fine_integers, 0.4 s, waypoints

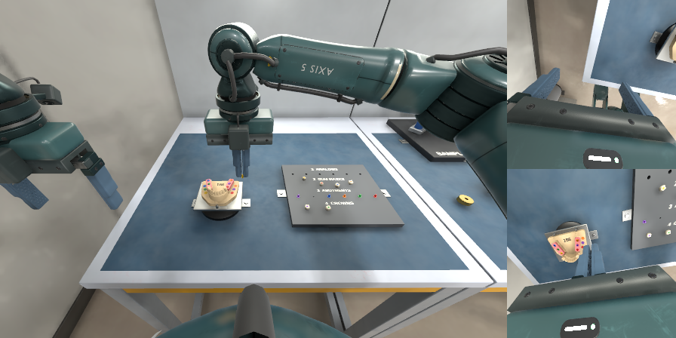R 414 24 98, -1 -1 -100, 1 -100 1, 3. L 311 277 124, 0 0 -100, 0 -100 0, 110. Base. Head 0 40. Camera 114 0 351, 77 0 -64, 0 -100 0
41440,2351,9769,31348,223,-228,290,31134,27674,12385,-31407,-6,0,11000,0,0,0,14,6967

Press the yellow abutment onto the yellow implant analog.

41032,8751,9569,31320,2160,-249,0,31116,27694,12334,-31417,-5,0,11000,-46,-26,-3,51,6976
